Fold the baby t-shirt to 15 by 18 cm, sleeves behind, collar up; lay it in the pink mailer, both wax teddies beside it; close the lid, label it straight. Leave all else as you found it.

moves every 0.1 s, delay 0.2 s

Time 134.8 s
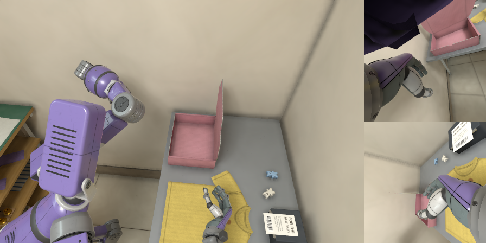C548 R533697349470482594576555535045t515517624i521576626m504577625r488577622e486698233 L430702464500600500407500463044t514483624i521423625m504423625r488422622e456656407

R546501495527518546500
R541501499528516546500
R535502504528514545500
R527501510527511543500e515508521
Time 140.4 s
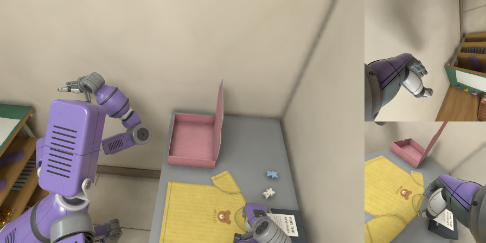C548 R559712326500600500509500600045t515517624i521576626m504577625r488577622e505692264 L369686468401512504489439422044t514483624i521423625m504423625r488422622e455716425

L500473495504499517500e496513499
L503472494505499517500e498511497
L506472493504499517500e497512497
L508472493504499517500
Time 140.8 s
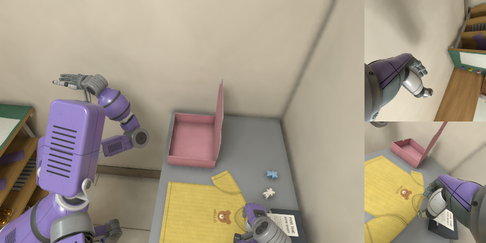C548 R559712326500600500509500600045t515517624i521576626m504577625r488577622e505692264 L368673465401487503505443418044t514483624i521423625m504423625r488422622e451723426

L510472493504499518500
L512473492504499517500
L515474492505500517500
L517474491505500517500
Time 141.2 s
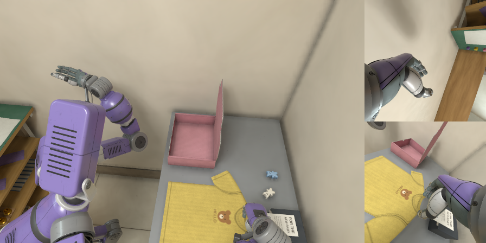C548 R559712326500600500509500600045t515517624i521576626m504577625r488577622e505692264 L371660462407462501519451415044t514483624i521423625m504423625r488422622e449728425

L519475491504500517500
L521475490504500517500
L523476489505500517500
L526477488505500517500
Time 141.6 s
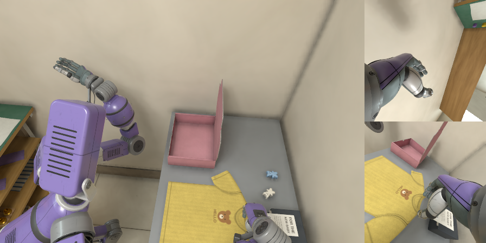C548 R559712326500600500509500600045t515517624i521576626m504577625r488577622e505692264 L379648458419441497530463412044t514483624i521423625m504423625r488422622e445733425

L528479488505500517500
L529480487505500517500
L530482486505500516500
L531484485506500516500
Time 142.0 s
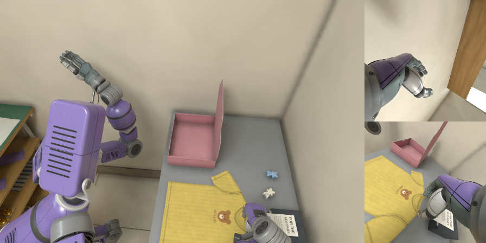C548 R559712326500600500509500600045t515517624i521576626m504577625r488577622e505692264 L391637453437423493537478410044t514483624i521423625m504423625r488422622e442738425

L529486486505500515500
L527489488505500513500
L520492490504500510500
L515495493502500507500
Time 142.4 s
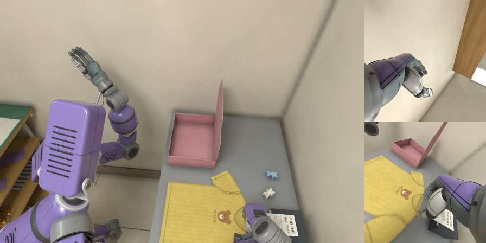C548 R559712326500600500509500600045t515517624i521576626m504577625r488577622e505692264 L404630447456411487541494409044t514483624i521423625m504423625r488422622e438742425

L507498496501500504500
L503499499
hold
hold
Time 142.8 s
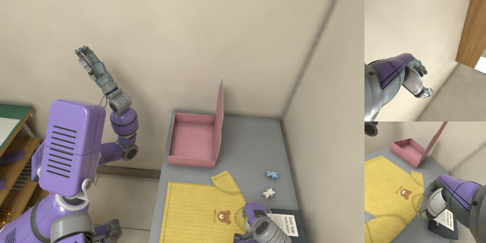C548 R559712326500600500509500600045t515517624i521576626m504577625r488577622e505692264 L411627444466408483541502409044t514483624i521423625m504423625r488422622e436743425

L507495497501500503500
L516490492502500507500
R501501501 L526485487503499512500
R501501501501501500500 L533482483504499515500
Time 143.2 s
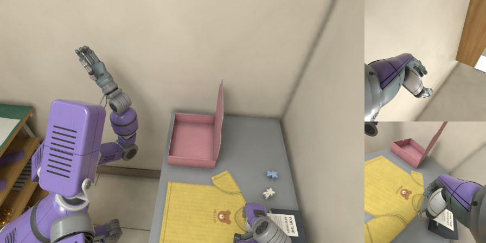C548 R559712326500600500509500600045t515517624i521576626m504577625r488577622e505692264 L413626443468407483541503409044t514483624i521423625m504423625r488422622e436743425

L537482480506499516500
L537485478506498516500
L537488477507498516500
L537490476507498516500
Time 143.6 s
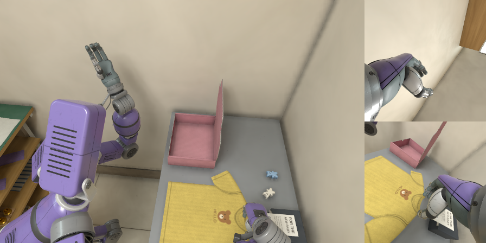C548 R560712326500600500510500599045t515517624i521576626m504577625r488577622e505693264 L427619436487404476540517410044t514483624i521423625m504423625r488422622e437741427

L537493475508497515500
L538496474509497515500
L538498473509497515500
L537499473509497514500
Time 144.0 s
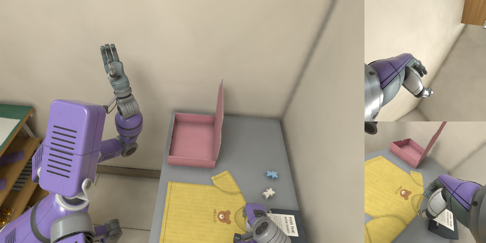C548 R560712326500600500510499599045t515517624i521576626m504577625r488577622e505693264 L443615425510406467537534414044t514483624i521423625m504423625r488422622e436739429

L536502473510497514500
L536505472511497514500
L535508472512497513500
L534511472512497513500
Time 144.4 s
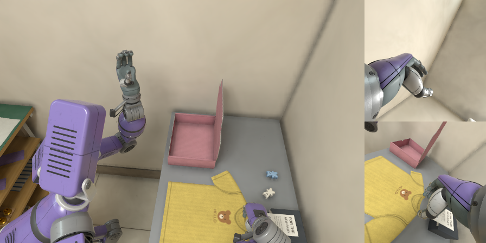C548 R560712326500600501510499599045t515517624i521576626m504577625r488577622e505693264 L461615413530416455531553421044t514483624i521423625m504423625r488422622e435737432

L534514472512498513500
L532516473512498512500
L531518473513498511500
L530520473513498511500
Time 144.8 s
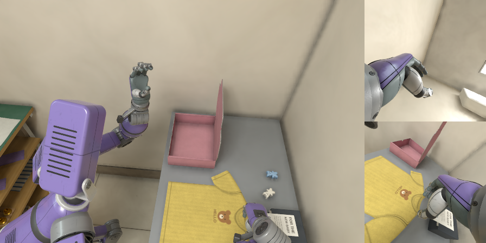C548 R560712326500600501510499599045t515517624i521576626m504577625r488577622e505692264 L477620400547432443522571433044t514483624i521423625m504423625r488422622e432733437

L529522473514498511500
L527524474514498511500
L525526474514499510500
L524528474514500509500
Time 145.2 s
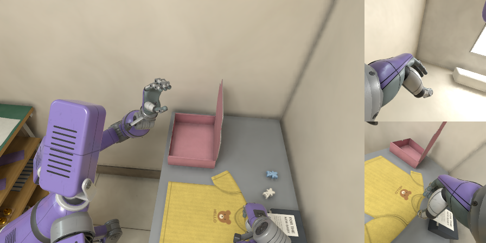C548 R560712326500600501510499599045t515517624i521576626m504577625r488577622e505693264 L490629388558453434511585449044t514483624i521423625m504423625r488422622e430728441

L522530474515501509500
L520530475515502509500
L518531476516502509500
L516533476516502509500
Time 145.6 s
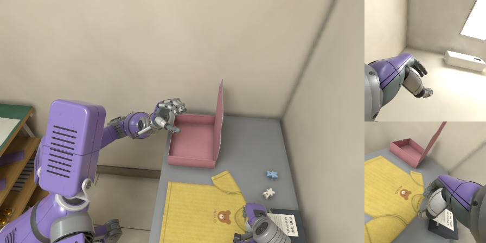C548 R560712326500600500510499599045t515517624i521576626m504577625r488577622e505693264 L501642376563476427499595468044t514483624i521423625m504423625r488422622e429724443

L514533478515503508500
L512533479515504508500
L510534479515505508500
L508533480514505507500
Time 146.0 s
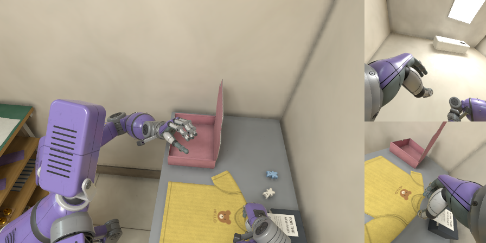C548 R560712326500600500510499599045t515517624i521576626m504577625r488577622e505692264 L508657366562501422486599490044t514483624i521423625m504423625r488422622e430720444

L505532480514506507500
L504532479515507507500e507491499
L502529480515507507500e508489499
L500527480514507506500e510491497
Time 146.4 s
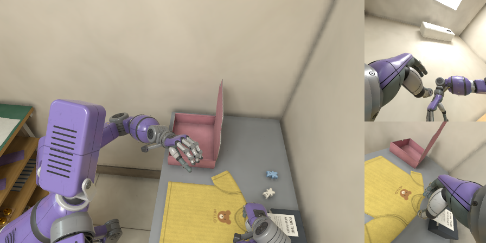C548 R560712326500600500510500599045t515517624i521576626m504577625r488577622e505693264 L511672357554525420475596513044t514483624i521423625m504423625r488422622e432719443

R500502500 L498525480514508505500
R500506500 L497524480515509505500
R500510500e499501496 L496523481515509504500
R500513500 L495522481514508504500
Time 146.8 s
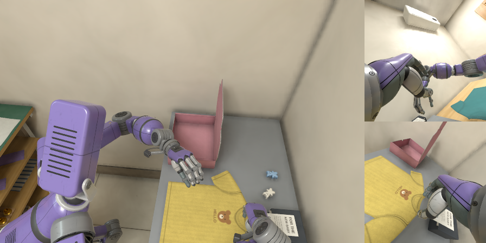C548 R560712326500600500510500599045t515517624i521576626m504577625r488577622e505693264 L511685348542546422470588536044t514483624i521423625m504423625r488422622e437715442

R500513499 L493520483514508504500
R500513500 L492520484515509503500
R500511500 L492518486514509503500
R500511500 L492517487514509503500
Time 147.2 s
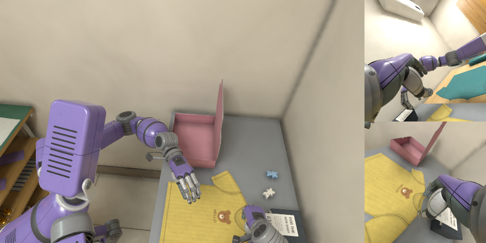C548 R560717326500600500510499599045t515517624i521576626m504577625r488577622e504694262 L508696340529565429470576558044t514483624i521423625m504423625r488422622e442712439

R500511500 L491516487514510502500e513485491
R500511500 L490515488514510502500
R500510500 L490514491515509502500
R500510500 L490514492515509502500
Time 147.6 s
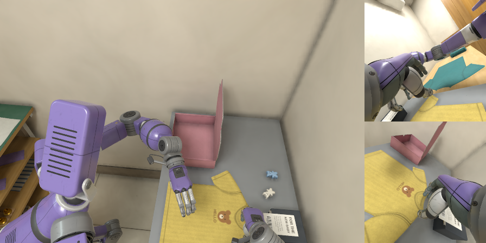C548 R560722326500600501510499599045t515517624i521576626m504577625r488577622e504697261 L504704335517579441477561576044t514483624i521423625m504423625r488422622e448707435

R500510500 L490513493515509502500
R500510500 L491512495515508501500
R500509500 L491510496515508501500
R500509500 L491509497515509501500
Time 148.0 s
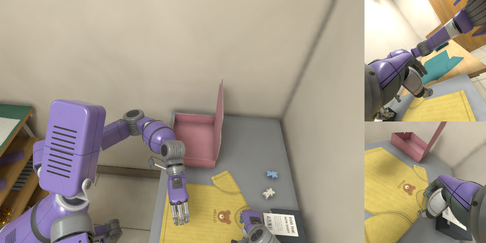C548 R560727326500600501510499599045t515517624i521576626m504577625r488577622e504699260 L499710332508591458487542590044t514483624i521423625m504423625r488422622e454701430

R500510500 L492508499515508501500
R500509500 L492506501515507501500
R500509500 L492506502515507501500e508479486
R500509500 L493508502515508500500
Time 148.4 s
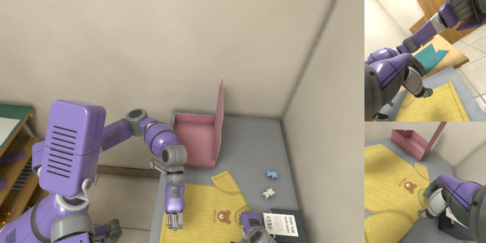C548 R560731326500600501510499599045t515517624i521576626m504577625r488577622e503701260 L496715331503598479498521598044t514483624i521423625m504423625r488422622e458694424

R500510500 L494516501510505500500
R500510500 L495526500505503501500
R500510500 L497536499
R500508500 L498541499e500520502
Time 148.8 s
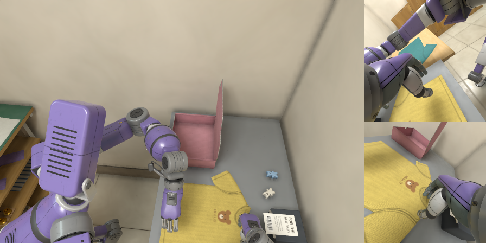C548 R560735326500600501510499599045t515517624i521576626m504577625r488577622e503703259 L492719333501600499508501600044t514483624i521423625m504423625r488422622e461688419

R500506500 L498536499e498517504
R500504500 L498527499e498513503
L499514500
R500501500 L500505500
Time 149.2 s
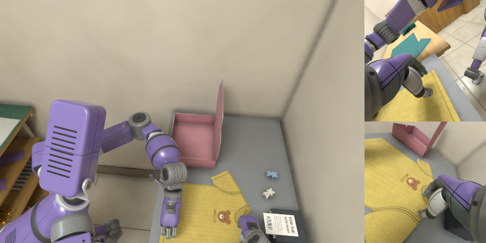C548 R560738326500600501510499599045t515517624i521576626m504577625r488577622e503704259 L491735333500600500509500600044t514483624i521423625m504423625r488422622e461696420

hold
hold
R500505500 L500505500
R500510500 L499510500
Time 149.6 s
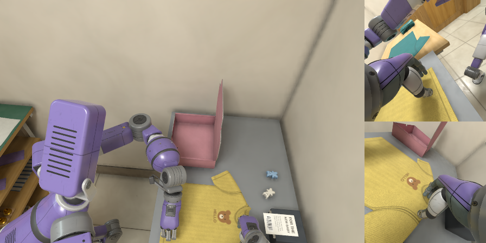C548 R560739326500600501510499599045t515517624i521576626m504577625r488577622e502705259 L491739332500600500509500600044t514483624i521423625m504423625r488422622e461698420

R500513500 L499512500
R500511500 L499511500
R500507500 L499507500
hold
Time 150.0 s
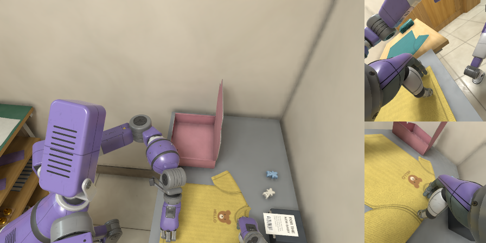C548 R560743326500600501510499599045t515517624i521576626m504577625r488577622e502706259 L491743332500600500509500600044t514483624i521423625m504423625r488422622e461700420

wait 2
R500500500 L500501500
R500502500 L500502500
R500503500 L500503500
R500504500 L500503500
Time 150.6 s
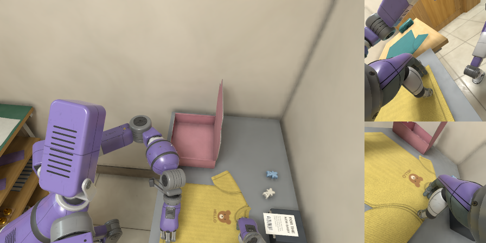C548 R560744326500600501510499599045t515517624i521576626m504577625r488577622e502707259 L491744332500600500509500600044t514483624i521423625m504423625r488422622e460701421

R500504500 L500503500
R500504500 L500504500
L500504500
Lt501500500
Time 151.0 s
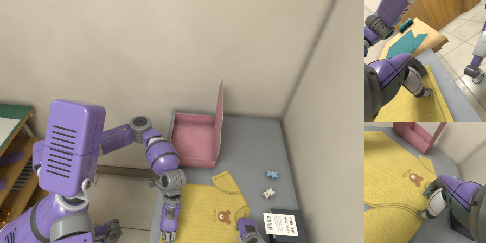C548 R560745326500600501510499599045t515517624i521576626m504577625r488577622e502707259 L490745332500600500509500600044t514483624i521423625m504423625r488422622e460702421

Rt500503500i500498500m500499500r500495500 Lt501497500i500501500r500505500
R500505499t501508499i500495499m500498500r500494500 Lt501491499i500505500m500502500r500506500
Rt501514498i500492499m500496499 Lt502485498i500508499m500504500
R500504500t501514498i500492499r500497500 Lt502484497i500509498m500505499r500503500
Rt501515497i500491498m500495499r500497500 L501503501t501484496i500510498m500506499r500504500
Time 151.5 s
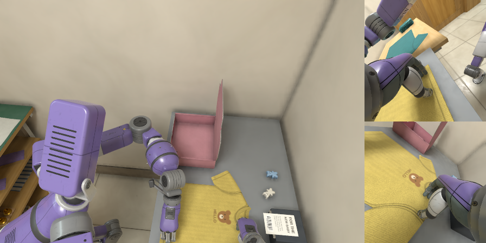C548 R560745326500600501510499599043t515518624i521575625m504576625r488574622e502707259 L490745332500600499509501600042t515481624i521424625m504424625r488426622e460702421

Rt501508499i500493499m500496500r500496500 Lt500493499i500506500r500505500
R500504499m500496500r500495500 Lt500499500i500503500r500505500
Rt500499501m500498501r500496500 L500503500t500503502m500502501r500504500
Rt499496501i500499501r500496500 Lt500505502i500499501r500504500
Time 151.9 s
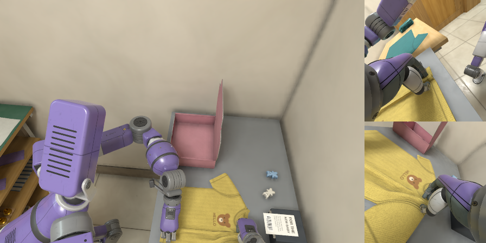C548 R560745326500600501510499599019t516535622i521566624m504570624r488569622e502708259 L491745332500600499509501600016t516463621i520435624m504430624r488431622e460702421

R501504499r500497500 L500503501t499505502
Rt499496502i500500501 Li500498501m500500501r500501500
R500505499t499495502i500502501r500502500 Lt500506501i501497501m500499501r500498500
Rt499495502i500503501m500500501r500504500 Lt500506501m500500501r500496500
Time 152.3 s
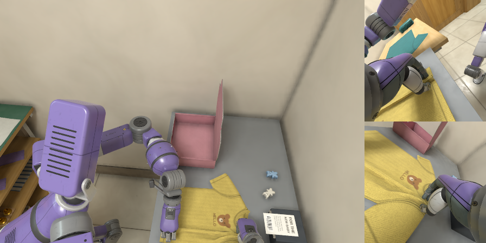C548 R560745326500600501510499599018t516533622i521564625m504568624r488564622e502708259 L491745332500600499509501600017t516467623i520436624m504433624r488436622e460702421

Rt499494501
R501505499t500497501i501501501m500501501r500499500 Lt500502501m500499501r500501500
Rt500496501i501501500m500498500r500499500 L500503501t500494499i500501500m500501500r500504500
Rm500497500 Lt501487497i500505499m500503499
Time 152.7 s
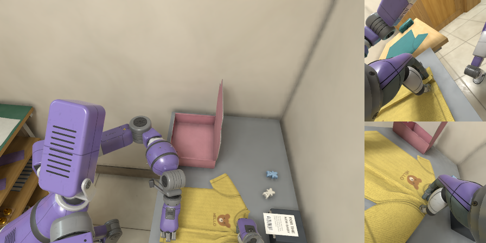C548 R559745326501600501510499599020t515531624i520565625m504568625r488567622e502708258 L491745332500600499509501600022t515471623i521435625m504433625r488433622e460702421

Rt499496501 Lt502484495i499508498m500504499r500503500
R500504499t499498500m499500500r500497500 Lt502480492i499512496m500506498
Rt500506499i500496500m500499500r500495500 L501503500t501486495m500505499r500502500
Rt501514496i499492498m500497499 Lt501492497i500506498r500502500
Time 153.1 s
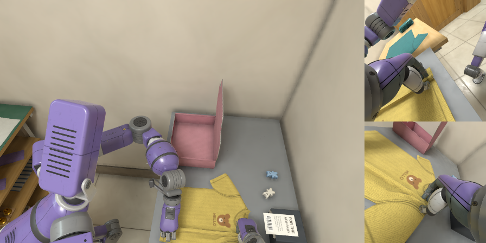C548 R560745326500600501510499599020t516530624i521565625m504566625r488566622e502708259 L490745332500600499509501600009t516461621i521439624m504435624r488437622e460702421

Rt502519494i499489497m500495498 L500503500t501494498i500505499m500501500
Rt501514495r500498500 Lt501497500i500504500r500502500
R500504500t500504499i500496499m500498500 Lt500500501i500502500m500499501
Rt500500501i500498500m500500501r500498500 Lt500502501i500501500r500502500
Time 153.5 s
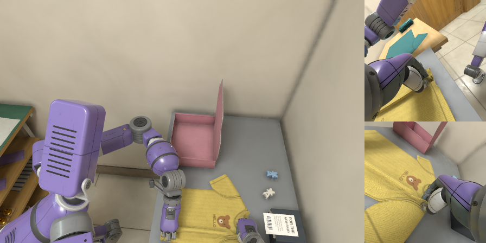C548 R560745326500600501510499599005t516541621i521559624m504562624r488561622e502708259 L491746332500600499509501600002t516457620i521441623m504439623r488439622e460702421

Rt500498501i500499500 Lt500503501r500502500
R501504499t499497502i500500501r500498500 Lt500504501i500499501m500499501
R501505499t499496502 Lt500504501i500498501
Ri500501501m500501501 Lt500500501i500500501m500500501
Rt499495501i500502501r500502500 Lt500498500
R500505499t499496501m500502501r500501500 Lt501492498i500504499m500502500
Rt500501500i501500500m500501500r500499500 Lt501486495i500508498m500504499r500502500
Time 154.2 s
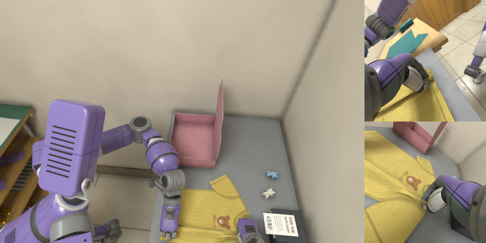C548 R560745326500600501510499599006t516539623i521558624m504561624r488558622e502708259 L490745332500600499509501600006t516461623i520442624m504439624r488442622e460702421

Rt500506499i500497499m500499500 L500503501t501489496i500506498m500503499
Rt501508498 Lt501492497
R501504500t501513495i499493498m500497499 Lt501487495i500508497m500503499r500501500
Rt502517493i499490497m500495499r500499500
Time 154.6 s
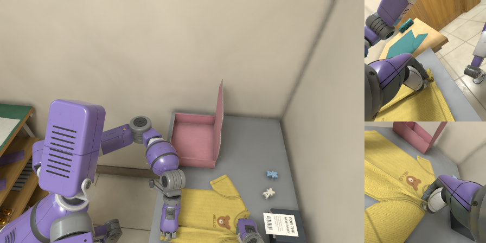C548 R560745326500600501510499599005t516540623i521558624m504561624r488557622e502708258 L490745332500600499509501600002t516459622i521442624m504441624r488443622e460702421

Rt503525488i499484494m500493497 Lt503478490i499514495m500506498
R500505499t503526486i500484493m500493497 L500504501t503474487i499516494m500507498r500501500
Rt504532482i500480491m501491496r500499500 Lt504470483i499520492m500508497
Rt505533481i499479490m501491496 Lt505468481i500521490m500508496r500502500
Rm501490496r500499500 L501503500t505467481i500522490m501509496
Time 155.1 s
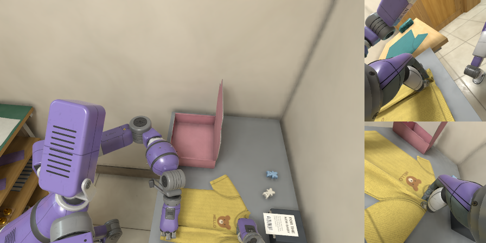C548 R560745326500600501510499599002t516542623i520558625m504559624r488556622e502708259 L490745332500600499509501600000t515458622i520442624m504443624r488444622e460702421

Ri491483492m500490496r500498500 Li502523490r500502500
Rt505530482
Ri494480491 Lm500509496
Rt509530482i502477490 L500504501r500501500
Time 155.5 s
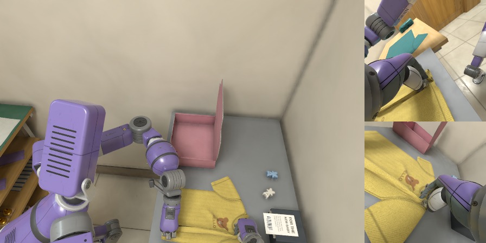C548 R559745326500600501510499599000t514546621i525556624m505559624r488555622e502708258 L491745332500600499509501600000t515457622i518442625m504444624r488446622e460702421

Rm502489495 Lt506467480i501524489
Rr500499500
Lm501509496
Lt505467480r500501500
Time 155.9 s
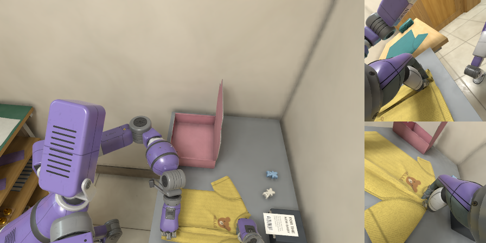C548 R559745326500600501510499599000t512546621i520558625m504559624r488554622e502708258 L491745332500600499509501600000t515457622i519442625m504444624r488447622e460702421

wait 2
R501502499 L499501501501501500500
R501499499 L499498501
R501495499499500500500 L500494500
R501490500499500500500 L500489500t505466480
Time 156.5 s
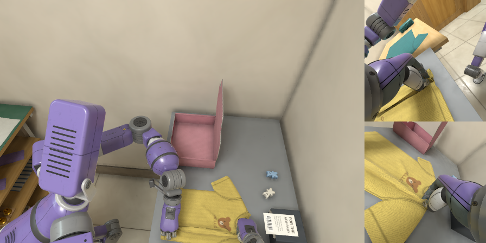C548 R559745326500600501510499600000t512546621i519558625m504559624r488553622e502708258 L491745332500600499509500600000t516457622i522443625m504445624r488447622e460702421

R501486500m501488495 L499486500
R501485500499500500500 L499485501501501501500m500510495
R501484500 L500484501i498524489r500501499
R501483501i501476489 L500483500
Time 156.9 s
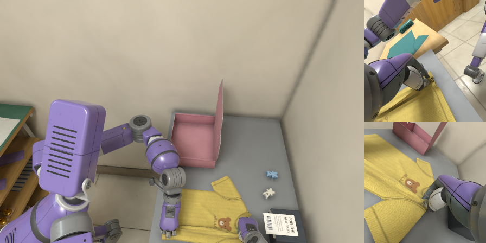C548 R560741326500600500510500599000t512546621i519558625m504559625r488553622e502706259 L490741333500600500510500600000t516456622i522442625m504444624r488447622e461700421

R500481501 L500481501
R500479501 L500479501
R500477501t508531482r500499500 L500478501e499485501
R500476502 L500477501
